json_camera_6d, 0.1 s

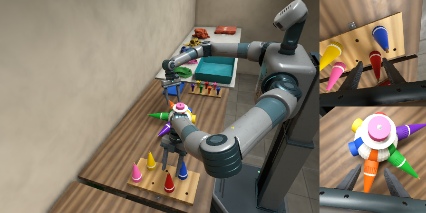R 98 -33 1386, 15 92 36, -94 25 -24, 71. L 53 309 952, -13 94 32, 86 27 -43, 62. Base. Camera 930, -5 -81 -59
{"right": {"position": [0.098, -0.033, 1.386], "rotation": [0.312, 0.305, -0.900, -0.939, 0.246, -0.242], "gripper": 0.071}, "left": {"position": [0.053, 0.309, 0.952], "rotation": [0.493, -0.215, 0.843, 0.860, 0.268, -0.435], "gripper": 0.062}, "base": [0.000, 0.000, 0.000]}

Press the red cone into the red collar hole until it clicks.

{"right": {"position": [0.052, -0.007, 1.360], "rotation": [0.739, 0.113, -0.664, -0.623, 0.490, -0.611], "gripper": 0.071}, "left": {"position": [0.048, 0.353, 0.948], "rotation": [0.481, -0.141, 0.866, 0.861, 0.263, -0.436], "gripper": 0.058}, "base": [0.000, 0.000, 0.000]}
